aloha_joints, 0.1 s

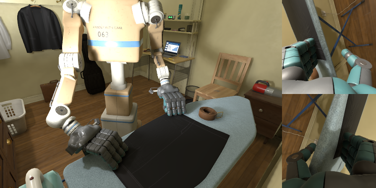R joints 44 -5 31 57 -57 -88, 630 114 853, 19 78 -60, 13 59 80, 92, tips 0 -58 181, 43 59 183, 14 59 183, -14 59 183, -43 59 183. L joints -46 8 128 -4 -39 21, 270 383 860, 67 25 -70, -65 -25 -72, 90, tips 0 59 180, 43 -57 183, 14 -57 183, -14 -57 183, -43 -57 183. Torso joints 634. Camera 1027 274 1359, -89 -9 -45, -11 99 1
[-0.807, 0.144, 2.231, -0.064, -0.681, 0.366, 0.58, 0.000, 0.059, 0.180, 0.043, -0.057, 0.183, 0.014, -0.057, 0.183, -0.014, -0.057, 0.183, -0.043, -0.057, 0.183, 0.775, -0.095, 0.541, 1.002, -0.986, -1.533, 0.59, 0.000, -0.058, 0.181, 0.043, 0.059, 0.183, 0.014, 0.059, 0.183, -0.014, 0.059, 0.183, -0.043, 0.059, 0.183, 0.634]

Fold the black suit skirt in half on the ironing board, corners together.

[-0.810, 0.133, 2.232, -0.058, -0.697, 0.349, 0.57, 0.000, 0.059, 0.180, 0.043, -0.055, 0.183, 0.014, -0.055, 0.183, -0.014, -0.056, 0.184, -0.043, -0.056, 0.184, 0.723, -0.089, 0.617, 0.973, -1.040, -1.523, 0.49, 0.000, -0.058, 0.181, 0.043, 0.053, 0.184, 0.014, 0.053, 0.184, -0.014, 0.053, 0.184, -0.043, 0.053, 0.184, 0.633]
